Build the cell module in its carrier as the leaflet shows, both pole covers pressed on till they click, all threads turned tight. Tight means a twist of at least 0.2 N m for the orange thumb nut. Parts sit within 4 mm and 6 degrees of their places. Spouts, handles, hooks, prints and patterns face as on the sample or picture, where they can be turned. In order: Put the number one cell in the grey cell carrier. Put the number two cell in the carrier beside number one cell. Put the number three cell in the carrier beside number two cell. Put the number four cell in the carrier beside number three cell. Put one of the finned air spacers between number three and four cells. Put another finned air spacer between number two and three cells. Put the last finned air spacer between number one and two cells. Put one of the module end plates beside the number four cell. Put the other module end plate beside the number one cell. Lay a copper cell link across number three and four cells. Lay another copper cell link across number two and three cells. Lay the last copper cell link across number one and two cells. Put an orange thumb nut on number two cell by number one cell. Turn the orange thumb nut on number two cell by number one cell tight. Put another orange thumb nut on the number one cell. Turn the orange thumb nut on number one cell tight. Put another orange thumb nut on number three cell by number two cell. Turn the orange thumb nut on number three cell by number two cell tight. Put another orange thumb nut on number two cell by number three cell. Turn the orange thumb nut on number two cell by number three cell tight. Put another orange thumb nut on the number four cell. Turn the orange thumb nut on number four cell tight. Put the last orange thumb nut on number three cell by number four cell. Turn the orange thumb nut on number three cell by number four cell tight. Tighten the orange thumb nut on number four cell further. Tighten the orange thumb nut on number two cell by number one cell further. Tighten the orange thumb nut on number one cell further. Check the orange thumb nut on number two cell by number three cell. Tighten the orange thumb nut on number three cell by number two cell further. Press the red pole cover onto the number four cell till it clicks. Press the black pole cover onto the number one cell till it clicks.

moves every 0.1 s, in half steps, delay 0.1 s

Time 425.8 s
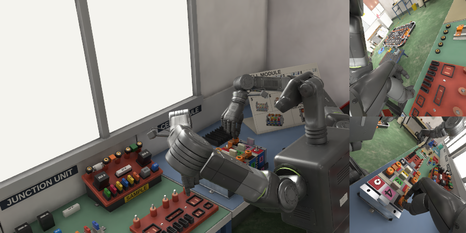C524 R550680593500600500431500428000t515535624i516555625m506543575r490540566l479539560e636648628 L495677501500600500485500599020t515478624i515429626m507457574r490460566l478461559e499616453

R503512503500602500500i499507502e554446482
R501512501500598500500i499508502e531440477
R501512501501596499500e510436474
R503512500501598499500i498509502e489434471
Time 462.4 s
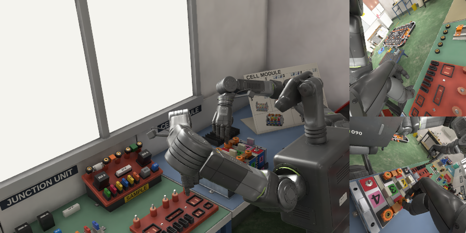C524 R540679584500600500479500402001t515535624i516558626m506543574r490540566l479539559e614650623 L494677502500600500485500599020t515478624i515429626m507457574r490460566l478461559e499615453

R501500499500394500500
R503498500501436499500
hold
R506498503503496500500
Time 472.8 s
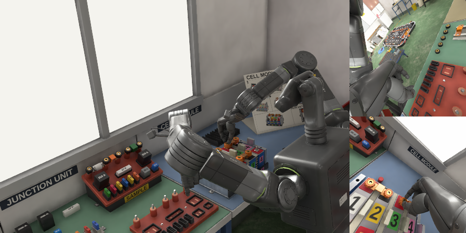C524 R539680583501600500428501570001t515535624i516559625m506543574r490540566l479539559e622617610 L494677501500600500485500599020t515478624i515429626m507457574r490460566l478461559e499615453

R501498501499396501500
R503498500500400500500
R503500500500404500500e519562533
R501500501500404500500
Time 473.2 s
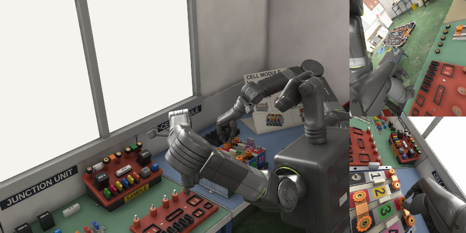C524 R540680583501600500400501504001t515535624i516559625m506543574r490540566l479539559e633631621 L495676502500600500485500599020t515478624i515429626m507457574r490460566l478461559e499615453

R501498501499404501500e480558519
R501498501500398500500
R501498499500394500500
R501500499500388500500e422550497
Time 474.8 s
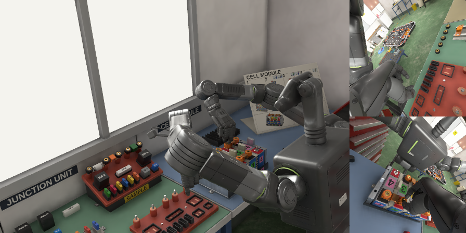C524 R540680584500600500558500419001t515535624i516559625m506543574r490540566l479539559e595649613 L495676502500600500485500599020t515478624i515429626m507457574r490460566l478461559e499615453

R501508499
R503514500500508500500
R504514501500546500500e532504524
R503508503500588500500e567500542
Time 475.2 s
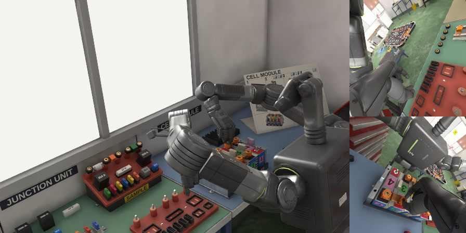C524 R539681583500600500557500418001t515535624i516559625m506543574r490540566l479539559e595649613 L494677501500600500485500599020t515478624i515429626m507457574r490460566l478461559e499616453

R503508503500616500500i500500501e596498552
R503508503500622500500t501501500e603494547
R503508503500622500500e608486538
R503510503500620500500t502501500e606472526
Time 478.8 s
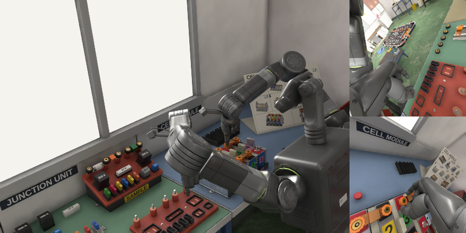C524 R539680584500600500502500600020t515522624i515572625m506543574r490540566l479539559e605611596 L495677502500600500485500599020t515478624i515429626m507457574r490460566l478461559e499616453

R504498498500396500500e574528564
R503498500500396500500
R503498500499396501500
R503500500499398501500e568562562
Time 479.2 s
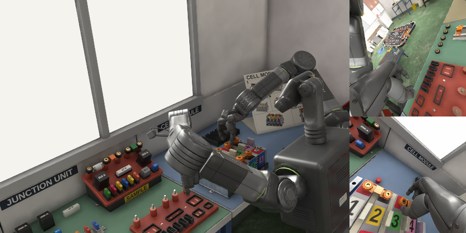C524 R539679583501600500434500575019t515523624i515571625m506543574r490540566l479539559e620617609 L495676502500600500485500599020t515478624i515429626m507457574r490460566l478461559e499615453

R501500501499402501500
R503504500501434501500
R503512500500470500500
R501514499
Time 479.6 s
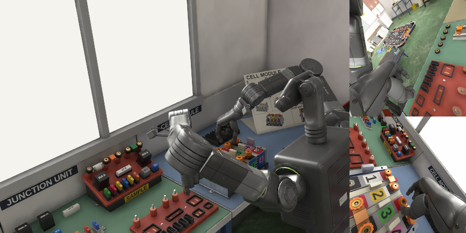C524 R539680584500600500403500523019t515523624i515571625m506543574r490540566l479539559e631628620 L495677502500600500485500599020t515478624i515429626m507457574r490460566l478461559e499615453

R501516499
R503510500
hold
hold
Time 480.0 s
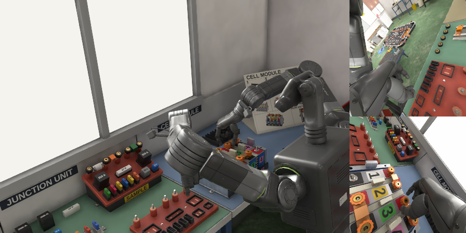C524 R539683583501600500402501519019t515523624i515571625m506543574r490540566l479539559e631630621 L494677502500600500485500599020t515478624i515429626m507457574r490460566l478461559e499615453

hold
hold
R503498500500496500500t500502500i500497500
R504498501501494501500t500504500i500495500
R503498503500494503500t500504500i500495500
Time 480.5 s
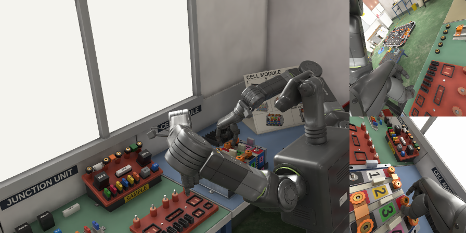C524 R540683584501600500402501518018t515524624i515570626m506543574r490540566l479539559e631630621 L495677502500600500485500599020t515478624i515429626m507457574r490460566l478461559e499615453

Rt500504500i500494500
Rt500504500i500494500
Rt500499500i501494500
Rt501515496i503484495m500500499r500501498l500500499
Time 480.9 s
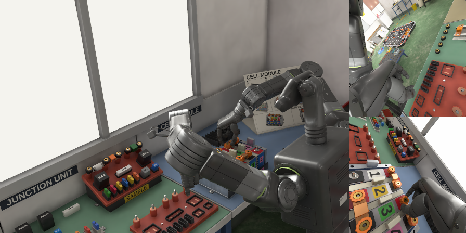C524 R540683584499600500401499516012t515527625i515565626m506543574r490540566l479539559e632631621 L495677502500600500485500599020t515478624i515429626m507457574r490460566l478461559e499615453

Rt503532487i506469485m500500497r500500497l500500497
R504500498t505544477i508460475r500500497
Rt504537483i507466482m500500497r500500497l501500497
Rt503529489i505473488m500500497r500500497
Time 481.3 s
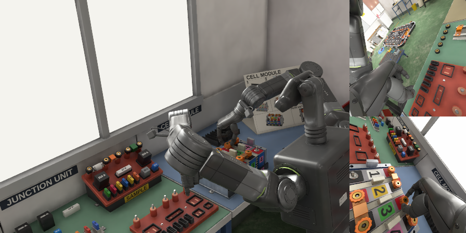C524 R540683584499600500401499516009t515529624i515562625m507544572r490540563l479539557e632631621 L495677502500600500485500599020t515478624i515429626m507457574r490460566l478461559e499615453

R503498497500508500500t503525491i505475489m500500497r500500497l501501498
R503498497499524499500t503530488i506471486m500500497r500500497l500501498e488478486
R503498497500538500500t504534485i507467483m500500497l500500498
R501498499501544499500t506538482i508463480m500500497r500501497l500500498
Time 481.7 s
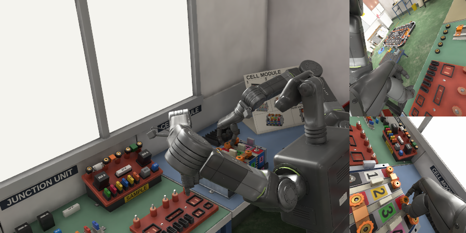C524 R540683584500600499404500526009t514529624i515563625m507544568r490540560l479540554e631630620 L495677502500600500485500599020t515478624i515429626m507457574r490460566l478461559e499615453

R503498500501544499500t507537483i507464481m500500497l500501498
R501498501500542500500t508536483i507465481m500500497
R504498501500542500500t510538482i507463479r500501499l500501499
R504498501500542500500t512541479i507461477m500501498l500501499e470472473
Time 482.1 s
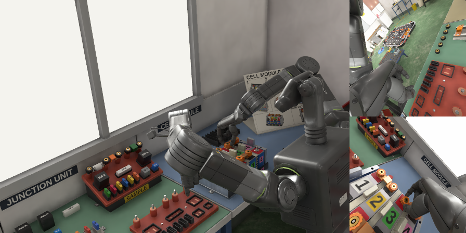C524 R539683584500600500415500553008t509530623i517562625m507544564r490541557l479541552e626624616 L494677501500600500485500599020t515478624i515429626m507457574r490460566l478461559e499615453

R504498501500544500500t514541479r499501499
R504496501500544500500r499501499
R504498501501544499500
R503498500501544499500t517541479r500501499
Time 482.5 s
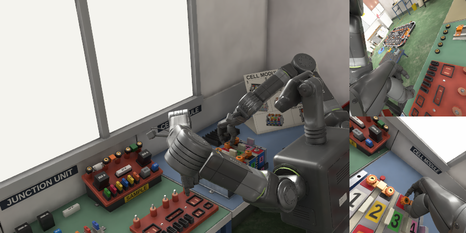C524 R539683584499600500435500576008t507530623i517562625m507545563r490542556l478542551e620619612 L494677501500600500485500599020t515478624i515429626m507457574r490460566l478461559e499615453

R503496500500538500500
R506496500500526500500t519541478i507462478
R506498500500518500500
R504498498500516500500
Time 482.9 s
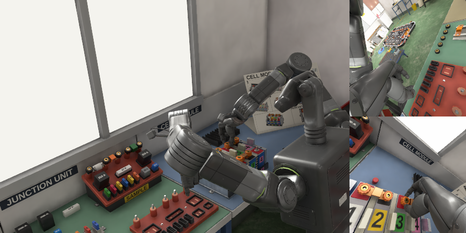C524 R539683584500600500453500588008t508530623i517562625m507545563r490543556l478542551e615617607 L494677502500600500485500599020t515478624i515429626m507457574r490460566l478461559e499615453

R503496500500516500500e486490485
R503496500500514500500t520541478
R504498498500514500500
R503498500500498500500
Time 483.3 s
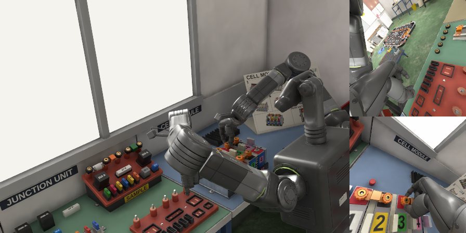C524 R539683584499600500462500593008t508530623i517562625m507545563r490543556l478542551e613615605 L494677502500600500485500599020t515478624i515429626m507457574r490460566l478461559e499615453

Rt521542477
hold
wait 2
Rt516536484i505468484
Rt508514496i501487496
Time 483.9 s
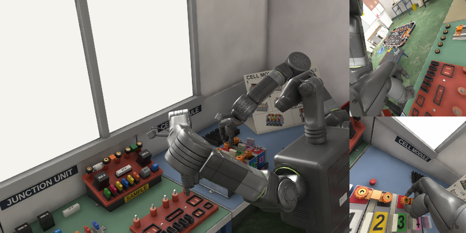C524 R539683584499600500460500591008t509530623i517562625m507545563r490543556l478542551e613615605 L494677502500600500485500599020t515478624i515429626m507457574r490460566l478461559e499615453

Rt500499500i500501500
Ri500501500
Rt501499500i500502500
Rt501499500i500502500
Rt502495500i500505500m500500501r500500501l500500501
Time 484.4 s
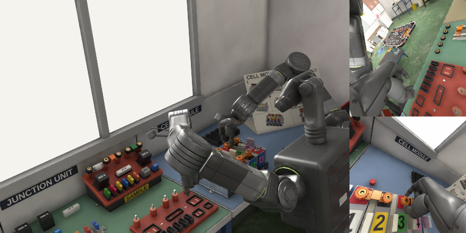C524 R539683584499600500460500592012t508527623i517565625m507545563r490543556l478542551e613615605 L494677502500600500485500599020t515478624i515429626m507457574r490460566l478461559e499615453

Rt505493500i499507500m500499505r500500503l500498504
Rt505496501i499505500m500499506r500499504l500499503
Rt504499501i499501500m500500506r500498506l501498505
Rm499500506r500499504l500500503
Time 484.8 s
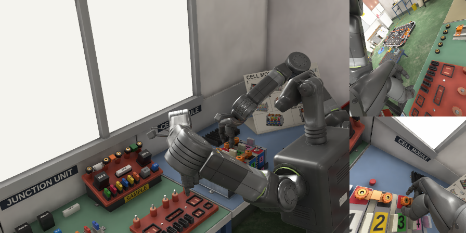C524 R539683584499600500460500592021t513522624i516571625m507544568r490542559l478541554e613615605 L494677502500600500485500599020t515478624i515429626m507457574r490460566l478461559e499615453

Rm499500505r500501503l500500503
Rt501501500m500500502r500500502l500500502
Rm500500502r500500502
R503496500
R503478500i499500500r500500501l501500501
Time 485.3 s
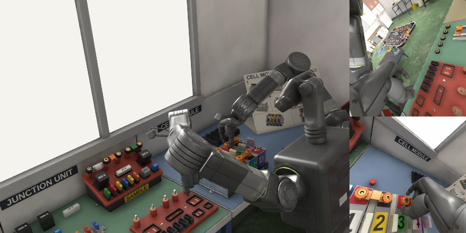C524 R539683584499600500460500592019t515523624i516571625m506544573r490541564l478540558e613615605 L494677502500600500485500599020t515478624i515429626m507457574r490460566l478461559e499615453

R504456501500498500500r500499501
R509450505500486500500
R513460509500472500500r500499501l500499501
R518476513500464500500
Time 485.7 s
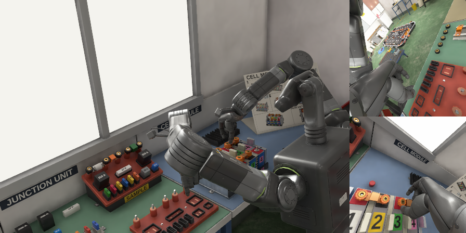C524 R540677584500600500457500590019t515523624i515571625m506543574r490540565l479540559e616614605 L494677501500600500485500599020t515478624i515429626m507457574r490460566l478461559e499615453

R518484513500462500500e552512528
R516492515500460500500
R516494512500460500500
R518498513499462501500
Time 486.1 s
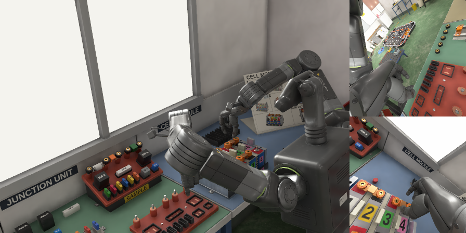C524 R543673587500600500436500576019t515523624i515571625m506543574r490540566l478539560e625616611 L495677502500600500485500599020t515478624i515429626m507457574r490460566l478461559e499615453

R518500513499462501500
R516502515500462500500
R516504512500462500500
R516506512500462500500e542532522
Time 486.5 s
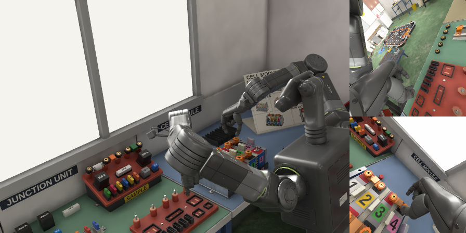C524 R546674590500600500417500556019t515523624i515571625m506543574r490540566l478539560e634623617 L495677502500600500485500599020t515478624i515429626m507457574r490460566l478461559e499615453

R518510513500462500500e541534521
R518516513500460500500e539536519
R516522512500462500500
R513532509500472500500
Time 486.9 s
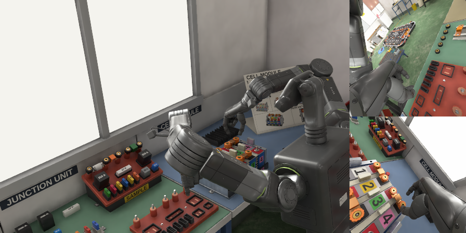C524 R548676592500600500405500532019t515523624i515571625m506543574r490540566l478539560e642630621 L495676502500600500485500599020t515478624i515429626m507457574r490460566l478461559e499615453

R507538504500484500500
R504530501
hold
hold
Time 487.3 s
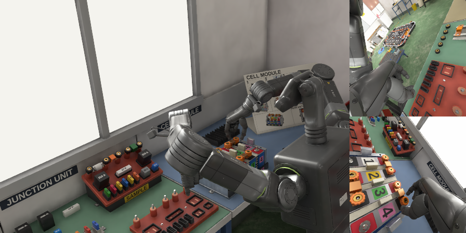C524 R550683594500600500402500519019t515523624i515571625m506543574r490540566l478539560e645636624 L495677502500600500485500599020t515478624i515429626m507457574r490460566l478461559e499615453

hold
R503498500500492500500t500505500i500495500
R503498500500486500500
R503498500499488501500t500505500i500495500
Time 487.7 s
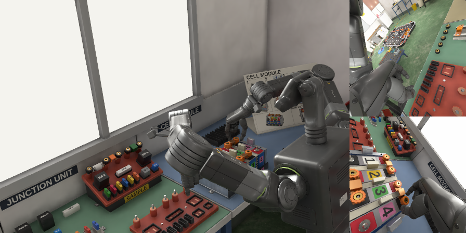C524 R550683594500600500401500516016t515525624i515569625m506543574r490540566l478539560e646636624 L495677502500600500485500599020t515478624i515429626m507457574r490460566l478461559e499615453

Rt500504500i500495500
Rt500499500i500495500
Rt500501500i500498500
Rt502518495i503483494m500500499r500500499l501500498
Rt504534486i506468485m500500497r500500497l501500497
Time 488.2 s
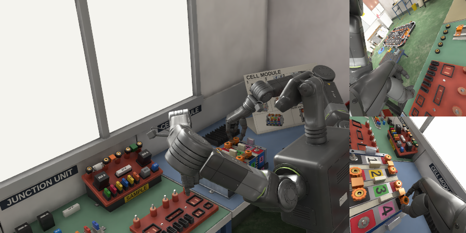C524 R550683594500600499401500512012t515527625i515565626m506543574r490540566l478539560e646638624 L495677502500600500485500599020t515478624i515429626m507457574r490460566l478461559e499615453

Rt506544477i509459476
Ri508460477m500500497r500500497l501500497
Ri509459476m500500497r500500497
R501496499500508500500t504539480i508461478m500500497r500500497l501501497
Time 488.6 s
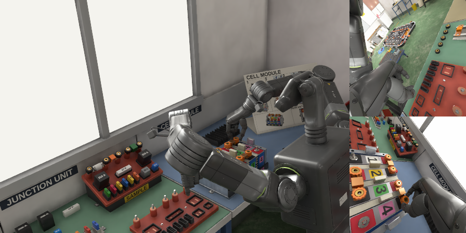C524 R550683594500600499401500512008t516530624i515564625m506544571r490540562l479539556e647638624 L495677502500600500485500599020t515478624i515429626m507457574r490460566l478461559e499615453

R501498499500522500500t502532486i506467485m500500497r500500497
R501498499501534499500t501525491i504474490m500500497r500500497l500500498
R501498499501538499500t502520493i503480492m500500497r500501497l500500498e481470488
R500498497500540500500t503522492i499477490m500500497l500500498
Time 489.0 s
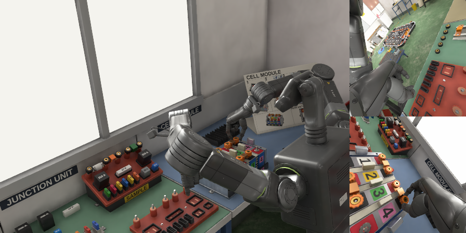C524 R550683595500600500404500529008t515530624i524563626m506544567r491540559l479539553e645636624 L495677502500600500485500599020t515478624i515429626m507457574r490460566l478461559e499615453

R501498493500538500500t505527490i497473488m500500497l500501499
R501498499500540500500t508530488i502471487m500501498r499501499l500501499
R504496501500540500500t510534485i506469485m500501498
R503496500500540500500t511538482i507465482r500501499l500501499
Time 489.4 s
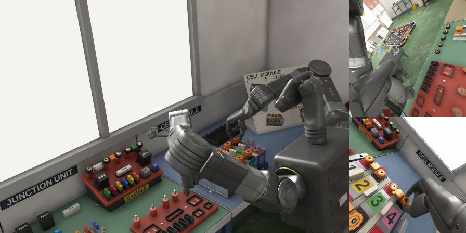C524 R550683594500600500415500553009t511530624i517563625m506544563r490541557l479541552e641630622 L494677501500600500485500599020t515478624i515429626m507457574r490460566l478461559e499615453

R503496500501540499500t512541479i506462478r500502499
R503496500501540499500t512543478i507460477e466470481
R503496500500540500500t513543477
R503496500500540500500t514543477
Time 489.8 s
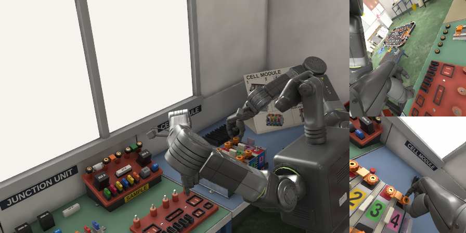C524 R550683594500600500433500574008t510530624i516563625m506545562r490543556l478541551e634626619 L494677502500600500485500599020t515478624i515429626m507457574r490460566l478461559e499615453

R503496500500540500500
R503496500500534500500
R504496501500526500500
R504496501501518499500t518543477
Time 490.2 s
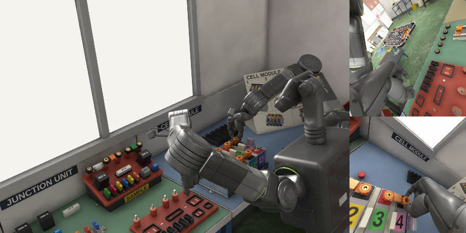C524 R550683594499600500453500588008t508531623i517563625m506545562r490543556l478541551e628622615 L494677502500600500485500599020t515478624i515429626m507457574r490460566l478461559e499615453

R504496501501514499500
R504496501500514500500
R504496501500514500500
R503498500500514500500t519543476
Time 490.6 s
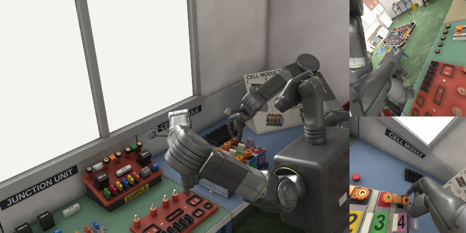C524 R550683594500600500462500592008t509531623i517563625m506545562r490543556l478541551e625621614 L494677502500600500485500599020t515478624i515429626m507457574r490460566l478461559e499615453

R503498500500514500500e488488489
R503496500500514500500
R503498500500498500500
Rt520543476i508461478
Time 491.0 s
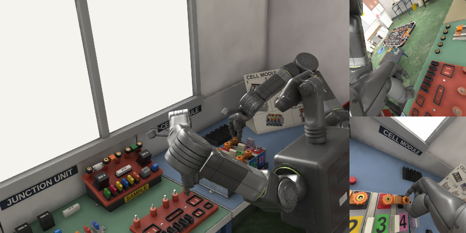C524 R550683594500600500469499595008t509531623i517563625m506545562r490543556l478541551e623619612 L495677502500600500485500599020t515478624i515429626m507457574r490460566l478461559e499615453

hold
hold
hold
Rt515533486i505471487
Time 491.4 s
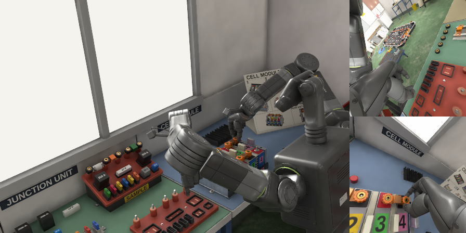C524 R550683594500600500465500594008t511530624i516563625m506545562r490543556l478541551e624619613 L494677502500600500485500599020t515478624i515429626m507457574r490460566l478461559e499615453

Rt505510498i501491498
Rt500499500i500501500
Rt500499500i499501500
Rt501499500i499502500
Rt502498500i500502500
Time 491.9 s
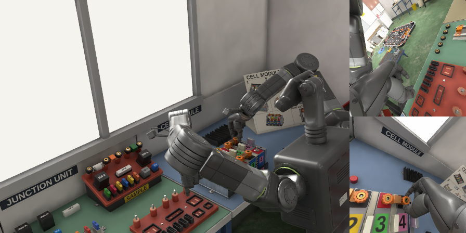C524 R550683594500600500466500594012t509528624i516566625m506545562r490543556l478541551e624619613 L494677502500600500485500599020t515478624i515429626m507457574r490460566l478461559e499615453

Rt502493500i500506500m500499502r500499502l500499501
Rt504493500i500507500m500499506r500499504l500499503
Rt503496500i499504500l501498506
Rt503500500i499500500m500500506r500499506
Rm500500506l500500503
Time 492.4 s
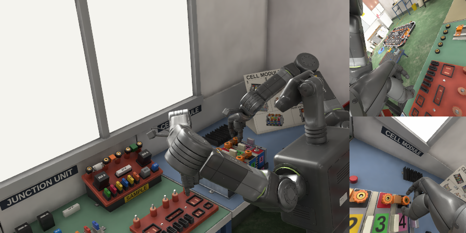C524 R550683594500600500466500594022t513521624i515572626m506544567r490542559l478540554e624619613 L495677502500600500485500599020t515478624i515429626m507457574r490460566l478461559e499615453

Ri500499500m500500505r500499505l500500503
Rm500500502r500500502l500500502
Rm500500502r500500502
R503492500l500500501
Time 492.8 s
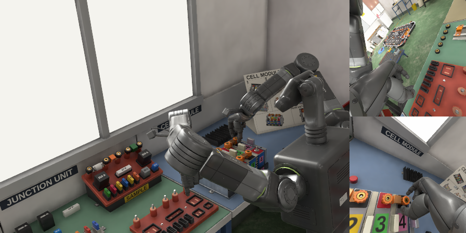C524 R550683594500600500466500594020t515522624i515571626m506543573r490541565l478539558e624619613 L494677502500600500485500599020t515478624i515429626m507457574r490460566l478461559e499615453

R501470499
R498450496500494500500
R489442485500482500500
R479452476500470500500
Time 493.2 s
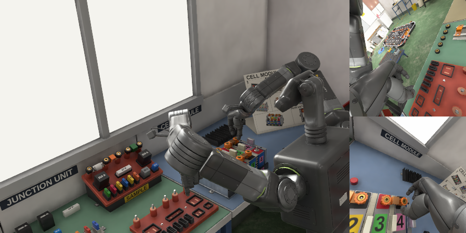C524 R550678593500600500465500594020t515522624i515571626m506543574r490541566l478539559e625618612 L494677502500600500485500599020t515478624i515429626m507457574r490460566l478461559e499615453

R469466469500464500500
R467480468500462500500
R467490468500462500500
R470496468499462501500
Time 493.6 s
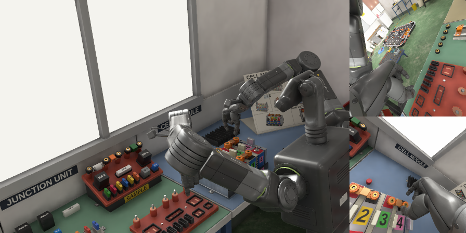C524 R544671588500600500445500583020t515522624i515571626m506543574r490541566l478539559e624617611 L494677502500600500485500599020t515478624i515429626m507457574r490460566l478461559e499615453

R469502466499462501500
R470504468499462501500
R470510468500462500500
R470516468500462500500
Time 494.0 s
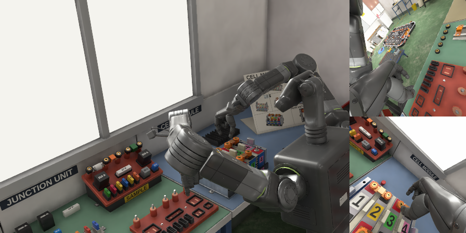C524 R537672581500600500425500566020t515522624i515571626m506543574r490541566l478539559e620620612 L495677502500600500485500599020t515478624i515429626m507457574r490460566l478461559e499615453

R470528468499462501500e479520505
R472536472499464501500e479522505
R482544481499476501500e481528510
R492544490501488501500
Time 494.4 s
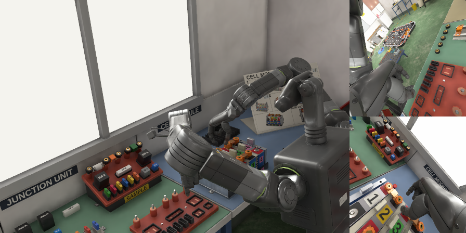C524 R530677575500600500410500544020t515522624i515571626m506543574r490541566l478539559e616624613 L494677502500600500485500599020t515478624i515429626m507457574r490460566l478461559e499615453

R501528496
R504510498
hold
hold
